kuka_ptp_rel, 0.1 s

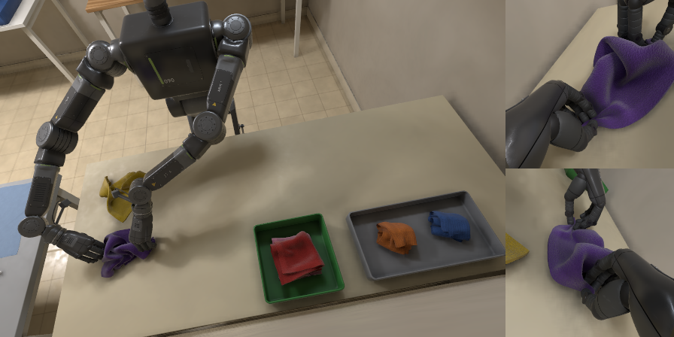R joints 52 49 -55 42 123 -67 -92, 535 -407 13, 11 19 -98, 46 86 22, 2, tips 17 44 120, 21 61 124, 4 61 124, -12 60 122, -28 62 109. L joints 66 -22 -91 40 35 -50 57, 530 -234 16, 5 -2 -100, -92 38 -6, 2, tips 17 -44 119, 20 -61 124, 4 -62 124, -13 -61 122, -28 -63 109. Torso joints 325. Base. Camera 824 210 910, -50 -2 -87, 14 99 -10

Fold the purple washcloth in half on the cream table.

R: PTP_REL {A1 0.05, A2 -0.33, A3 0.03, A4 -0.58, A5 -0.03, A6 -0.10, A7 -0.31}
R: GRIP(0.0)
R: SET_thumb({thumb_x 0.1, thumb_y 1.8, thumb_z -1.9})
R: SET_index({index_x 0.4, index_y -1.4, index_z -0.9})
R: SET_middle({middle_x -0.1, middle_y -2.0, middle_z -0.6})
L: PTP_REL {A1 -0.06, A2 -0.36, A3 0.06, A4 -0.87, A5 0.17, A6 0.40, A7 -0.40}
L: GRIP(0.0)
L: SET_thumb({thumb_x 0.1, thumb_y -1.0, thumb_z -0.7})
L: SET_middle({middle_x -0.1, middle_y 1.3, middle_z -0.9})
L: SET_ring({ring_x 0.0, ring_y 1.5, ring_z 0.0})
L: SET_little({little_x 0.0, little_y 1.4, little_z 0.0})
